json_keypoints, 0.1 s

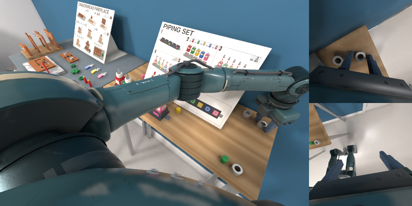R 287 -326 242, 0 0 -100, 0 -100 0, 110. L 589 -56 16, 13 -11 -99, -65 -76 0, 42. Base. Camera 90 54 437, 52 47 -72, 67 -75 0
{"right": {"points": [286.7, -326.1, 362.1, 287.2, -261.1, 242.0, 287.3, -391.1, 242.1]}, "left": {"points": [572.5, -43.0, 134.5, 568.5, -79.4, 16.1, 608.6, -32.5, 16.4]}, "base": [0.0, 0.0, 0.000]}

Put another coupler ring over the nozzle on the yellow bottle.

{"right": {"points": [286.9, -326.3, 361.9, 287.3, -261.3, 241.9, 287.4, -391.3, 241.9]}, "left": {"points": [573.1, -42.9, 134.5, 574.3, -73.3, 16.3, 602.8, -39.3, 16.2]}, "base": [0.0, 0.1, 0.000]}
